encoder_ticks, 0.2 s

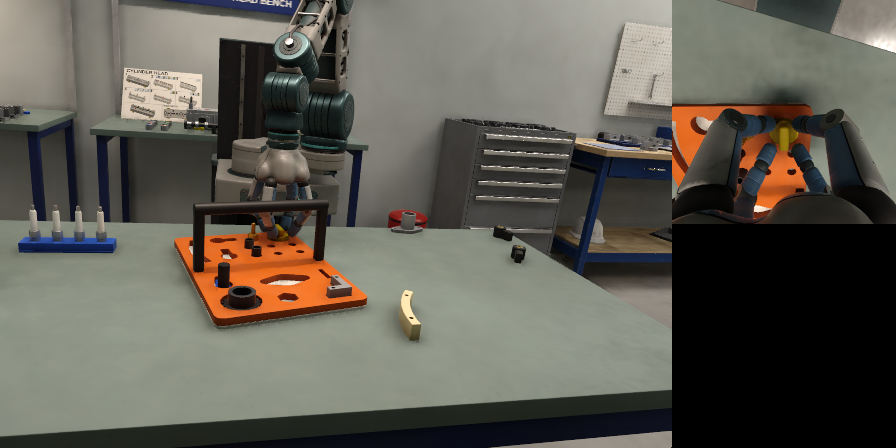R joints -60 90 3 141 -1 36 -89, 362 27 42, 1 1 -100, 50 87 1, 37, tips 0 -28 157, 28 0 157, 0 28 157, -28 0 158. Torso joints 591. Base. Camera 1326 -75 347, -93 21 -29, 19 98 9
1360,3068,2083,3649,2038,2456,1041,37,0,-28,157,28,0,157,0,28,157,-28,0,158,591,0,0,2048

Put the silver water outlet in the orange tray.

1359,3068,2073,3646,2038,2469,1041,38,0,-30,157,30,0,157,0,29,157,-30,0,158,591,0,0,2048
